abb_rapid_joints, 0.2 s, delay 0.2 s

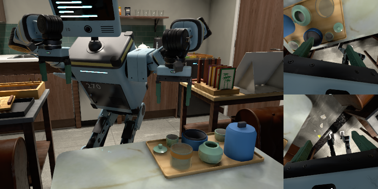R joints 152 5 -88 77 -65 99 -105, 494 30 253, 0 0 -100, 0 -100 0, 110. L joints 29 124 4 99 124 -82 17, 445 495 202, 0 0 -100, 12 -99 0, 90. Torso joints 266. Base. Camera 1155 651 429, -90 -35 -27, -36 93 0
T_ROB_R: MoveAbsJ [151.6,5.3,-88.3,77.5,-65.5,99.3,-105.4], vmax, fine, tool0;
T_ROB_R: g_MoveTo 110.0;
T_ROB_L: MoveAbsJ [29.1,124.5,4.3,99.5,123.5,-81.7,17.3], vmax, fine, tool0;
T_ROB_L: g_MoveTo 90.0;
Set_torso [266.3];
Set_base [0.0,0.0,0.0];

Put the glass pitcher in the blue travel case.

T_ROB_L: MoveAbsJ [8.7,125.7,9.6,86.0,124.3,-72.9,13.6], vmax, fine, tool0;
Set_base [-0.2,-0.1,0.0];
